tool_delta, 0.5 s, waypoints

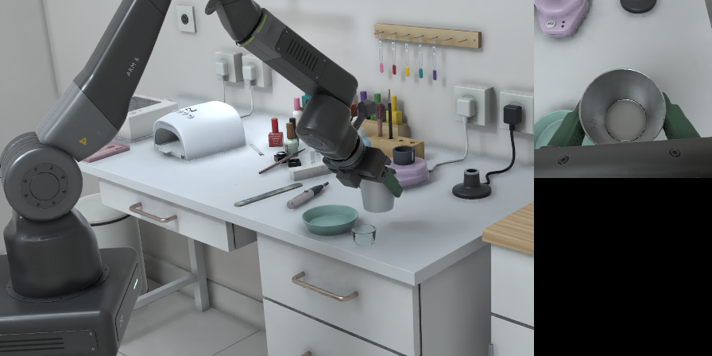R 163 588 1571, 46 73 51, 74 0 -68, 68. Camera 678, -3 33 94, 100 8 0

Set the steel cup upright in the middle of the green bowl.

R473409490510500490490
